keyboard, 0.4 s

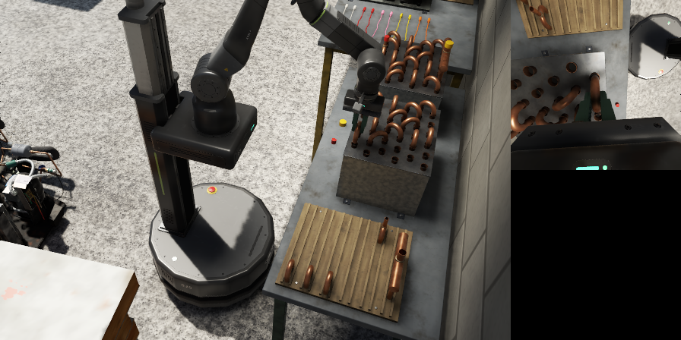R 319 1005 1114, 0 100 0, -94 0 34, 14. Base. Camera 1254, 0 73 68, 100 0 0

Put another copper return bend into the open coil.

> f18 x14
